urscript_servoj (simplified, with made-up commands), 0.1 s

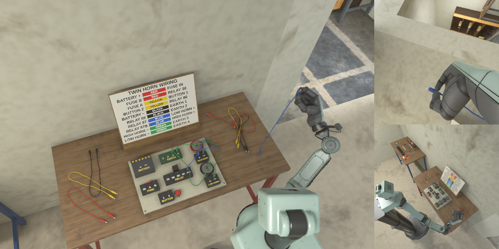R joints 65 38 93 92 -66 51, 550 -441 586, 63 68 37, 73 -68 0, 0, tips 23 43 129, 25 65 131, 8 54 75, -14 52 68. Torso joints 690. Base. Camera -64 308 1574, 52 -21 -83, -34 -94 3
servoj([1.1290, 0.6614, 1.6266, 1.6131, -1.1484, 0.8979])
rq_move(255)
set_thumb([0.023, 0.043, 0.129])
set_index([0.025, 0.065, 0.131])
set_middle([0.008, 0.054, 0.075])
set_ring([-0.014, 0.052, 0.068])
set_torso([0.690])
set_base([0.000, 0.000, 0.0000])

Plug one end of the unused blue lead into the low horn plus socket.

servoj([1.1387, 0.6428, 1.6452, 1.6059, -1.1776, 0.8899])
set_thumb([0.023, 0.048, 0.127])
set_index([0.026, 0.061, 0.129])
set_base([0.000, 0.000, -0.0003])
